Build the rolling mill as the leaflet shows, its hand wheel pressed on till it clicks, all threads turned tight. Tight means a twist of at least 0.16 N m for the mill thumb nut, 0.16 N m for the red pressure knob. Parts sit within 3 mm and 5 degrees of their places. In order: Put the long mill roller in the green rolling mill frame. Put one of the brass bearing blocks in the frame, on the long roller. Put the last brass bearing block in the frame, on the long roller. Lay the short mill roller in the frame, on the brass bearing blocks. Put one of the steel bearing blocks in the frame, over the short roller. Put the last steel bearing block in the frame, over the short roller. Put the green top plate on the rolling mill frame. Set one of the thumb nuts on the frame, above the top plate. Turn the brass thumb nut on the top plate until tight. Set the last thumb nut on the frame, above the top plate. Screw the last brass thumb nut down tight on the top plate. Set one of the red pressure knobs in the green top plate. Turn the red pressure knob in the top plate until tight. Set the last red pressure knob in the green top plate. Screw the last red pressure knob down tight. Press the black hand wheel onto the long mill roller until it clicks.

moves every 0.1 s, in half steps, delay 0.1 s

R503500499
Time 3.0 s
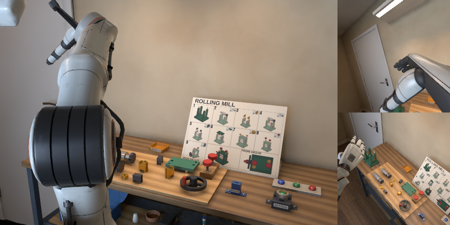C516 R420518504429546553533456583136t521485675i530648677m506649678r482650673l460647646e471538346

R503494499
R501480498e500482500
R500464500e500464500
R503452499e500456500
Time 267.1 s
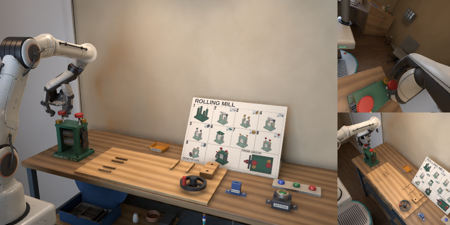C516 R375599595500600502402501481050t516528677i534599678m509598678r486557594l470556585e381524507

R452498479498494499500t505504500
R449498509498494499500t503506499
R457498535500494500500t499508499
R479498552501492503500t493508499
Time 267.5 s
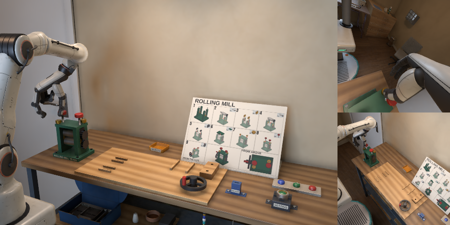C516 R366599592501600501403501477047t531530677i534599678m509598678r486557594l470556585e378521503

R505498558502492501500t488502500
R537500547t487495501
R556504527t490489501
R561504494t495486502
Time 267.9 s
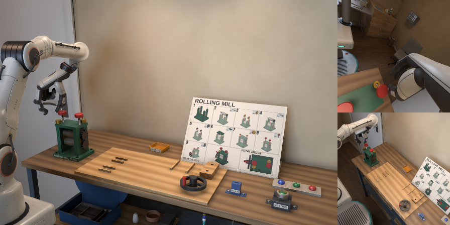C516 R368598602501600501404501474033t518544675i534599678m509598678r486557594l470556585e379528513

R549502463t500488502
R522498446t503493501
R495498442t504497501
R470498457t505501500
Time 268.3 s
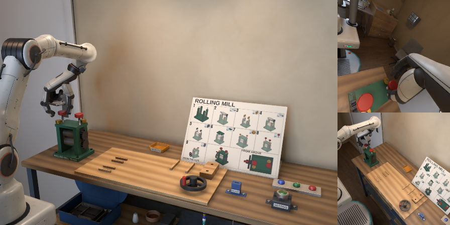C516 R376599595500600502404501474050t516528677i534599678m509598678r486557594l470556585e381525509

R455498474t504504500
R467498491t503507499
R486498498t500509499
R499498502499498502500t499507499
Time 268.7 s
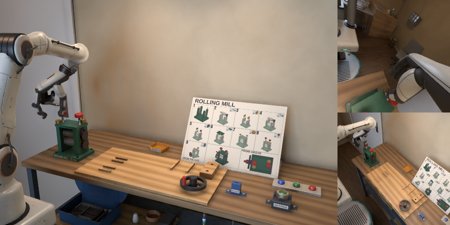C516 R369599590501600502403502474048t524530677i534599678m509598678r486557594l470556585e378521502

R500498500t497505499
Rt497504499
R496498503t496503499
R482498518t496502500
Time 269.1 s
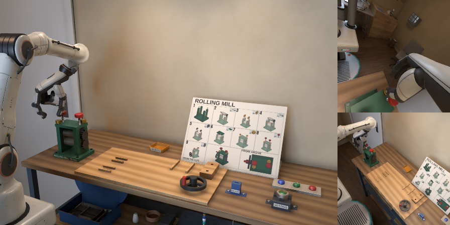C516 R369599590500600501404501473042t524536676i534599678m509598678r486557594l470556585e378521503

R469498536t495501500
R479500552t491499500
R505502560t489495500
R536504546t491491501
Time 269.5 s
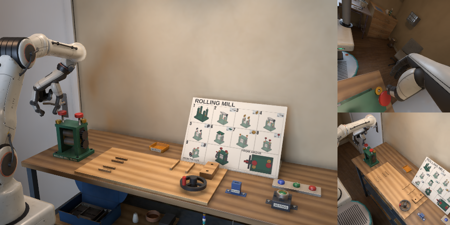C516 R364598598501600501404501474034t523544675i534599678m509598678r486557594l470556585e378524508

R554504522t495489502
R556500489t499492501
R544496464t503497501
R519496447t505501500
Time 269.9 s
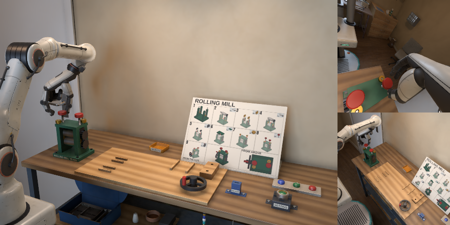C516 R375599601500600501404500473045t515532676i534599678m509598678r486557594l470556585e381529514

R495498442t506503500
R468498456t505505500
R450498476t503506499
R446498507t501506499
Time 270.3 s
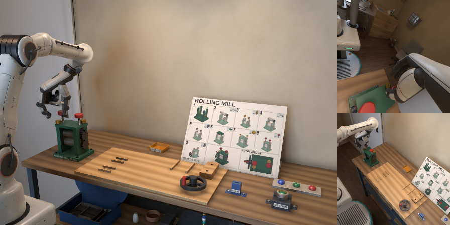C516 R372599591500600502404501473046t523531677i534599678m509598678r486557594l470556585e380522504

R453498533t498505499
R477498553t493504499
R505502560t488499500
R535504548t488493501
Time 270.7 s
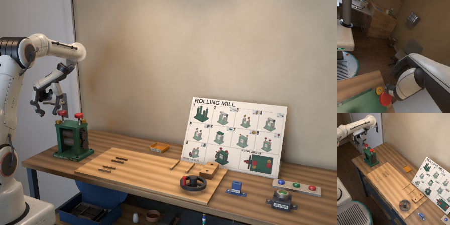C516 R364598598501600501403501474032t528545674i534599678m509598678r486557594l470556585e378524508

R554504526t491488502
R558502490t496485503
R547500467t500488502
R525496470t503493501
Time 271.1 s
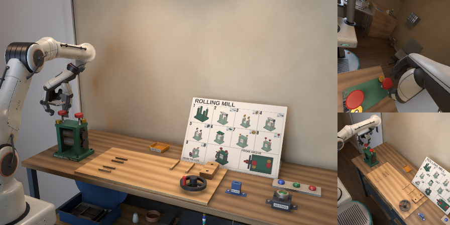C516 R374599601500600501404500473044t515533676i534599678m509598678r486557594l470556585e381529514

R508498488t504498500
Rt504503500
Rt503505500
R501498498
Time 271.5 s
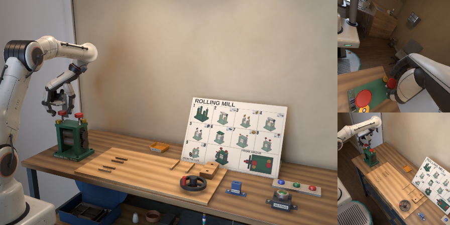C516 R376599598500600501404501473047t520531677i534599678m509598678r486557594l470556585e382527511

R505496498t501502500
R509496500t501502500
R511496501
R509496500t501504500i500498500m500497500
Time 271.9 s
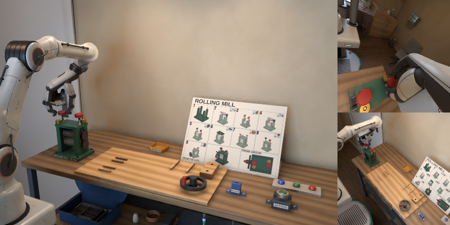C516 R378599599500600501404501473043t521534677i534599678m509598678r486557594l470556585e382527512

Rt500506500i500496500m500495500
hold
Rt500505500i500496500m500495500
Rt500505500i500496500m500501500
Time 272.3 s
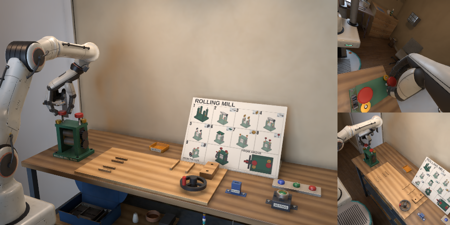C516 R378598599500600501404501473034t521540677i534595678m508595678r486557594l470556585e383528512

Rt500500499
Rt500504499i500499500m500497499
Rt501511497i499496499m500493498r500501497l501500497
R502500496500504500500m500493498r500500496l501501496
R502498496500518500500t501513497i499494498m500493498r500500496
R502498496500538500500t502513497r500500496l501501496
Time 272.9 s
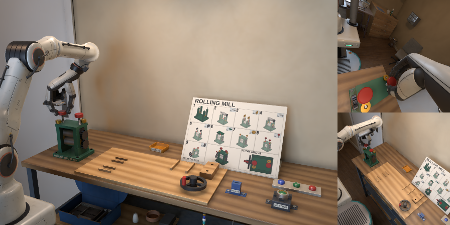C516 R378598599500600501403501474031t521542676i534594678m509594678r486557591l470556582e383528512

R502498496502558501500t503515496i499493498m500492497r500500496
R502498496503574499500t505517495m500491497r500501496l501501497
R500498496503584499500t506519495i498492498m500490497r500501496l500501497
R500498496504584502500t507518495m499489496r500501496l500501497
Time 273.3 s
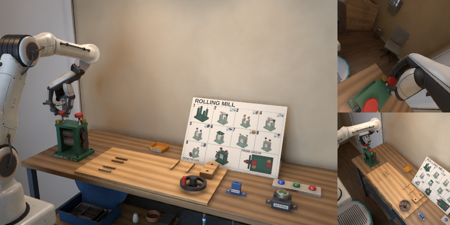C516 R378598599501600500401501514029t518543676i534593677m509594678r486557587l470557578e382521501

R502498496504582500500r500501496l500501497
R500498496504580500500t510518495r500501496l500501497
R498496495504574500500
R497496492504570500500t513518496i498490498m500494498r499502498l500501498
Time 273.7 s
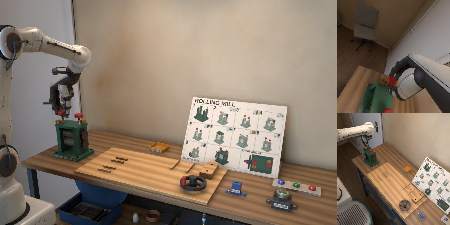C516 R379599599501600500427501568027t514544675i534593678m508591677r486558582l469559574e376514484

R497496492503564499500t515517496i498490497
R494496490503556499500
R492496494503550499500t518515496i497487496r500502499
R492496494503546499500
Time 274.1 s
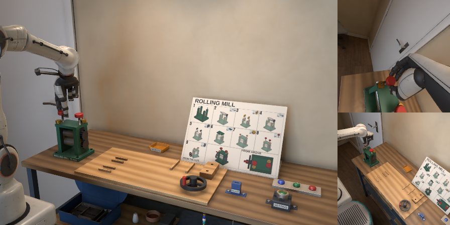C516 R379599599500600500465500594024t513547675i534595678m508589676r486560580l469560573e372512471

R492498494500544500500
R489498495500542500500
R489496495500542500500t510514496i499491498m500497499
R487496496500540500500
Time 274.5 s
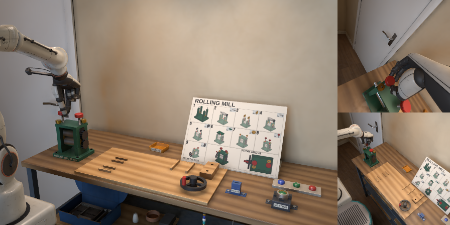C516 R380599599500600501497499600021t512548674i534594678m508586675r486561579l469560572e370511465

R488498497501542498500
R490498497500542500500
R490496497500544500500t515512498
R489496499500550500500
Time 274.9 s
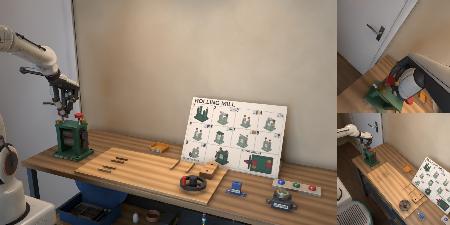C516 R379599598500600501527499596020t508550673i534594678m508587676r486561579l469560572e370511464

R488496501500558500500t515510498
R488496501501566498500
R488496503499578497500t516511498i498489498m500496499
R486494506498590499500t516510499
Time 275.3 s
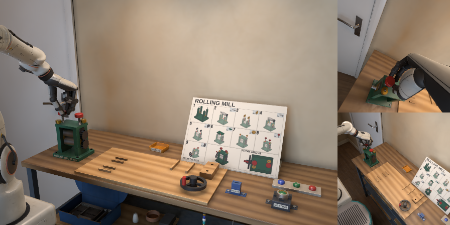C516 R380599598500600502564499577013t506554672i534592677m508584675r486561579l469560572e369511468

R487494509500596500500m500497500
R487494509500596500500t517509499i499490497m500497500
R488494512498596499500t518508500i499490498m500497500
R487494514498596499500m500497500
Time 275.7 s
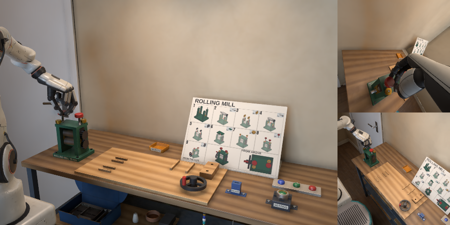C516 R379599597500600502599500517002t504561670i533588677m508581675r486561579l469560572e365514485

R490494515497596501500t519504501i498491498m500496499
R491494518499590502500t519503501i498490497m500494498
R493496519499572502500m500493498
R495502515497550501500t517499503
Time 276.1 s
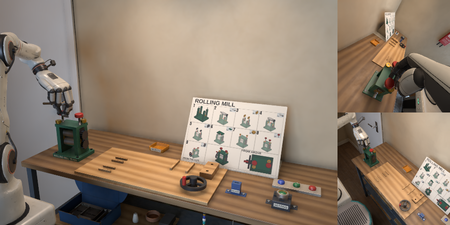C516 R378598597501600502586501449000t504570667i534586678m509583676r486561579l469560572e363524507

R497506512497526501500t515490505i499495498m500497498r500499502l501499502
Rt512474509i499505500m500507500r500498505l501498505
Rt510463509i500512500m500514500r500495510l502495509
Rt511459510i500513500m500514500r500497511l501497509
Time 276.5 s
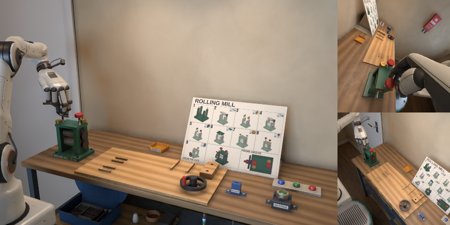C516 R378598597500600501572500430000t505572666i534588678m509586677r486560582l469558574e363528514

Rt514454510i500510500m500509500
R504510506500502500500t516467505i500503500m500503500r500501504l500501504
Rt510491502r500500502l500500502
Rt503505500
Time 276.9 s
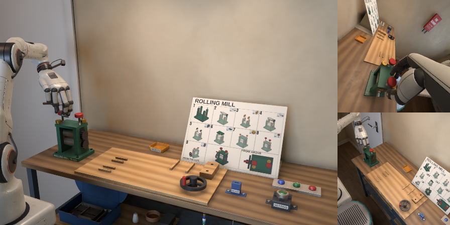C516 R377599599500600501572500430054t519526676i534601678m509600677r486557592l470555583e363529516

Rt499511500
hold
Rt499504500
hold
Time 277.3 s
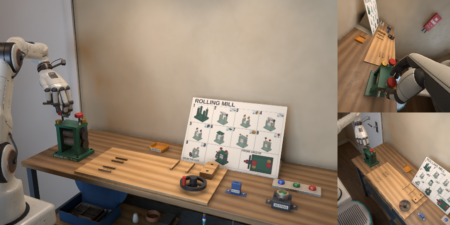C516 R378598599500600501571501430048t522531677i534600678m509600677r486557594l470555585e363529516

R501498498500496500500
R502498496500482500500
R500498496500464500500
R500498496501440498500
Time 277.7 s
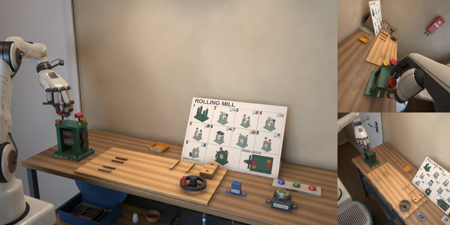C516 R378599599500600501578500437046t522532677i534600678m509600677r486557594l470555585e363528514

R500498496501420498500
R501496494500412500500
R501496494502408501500
R500496496503406499500
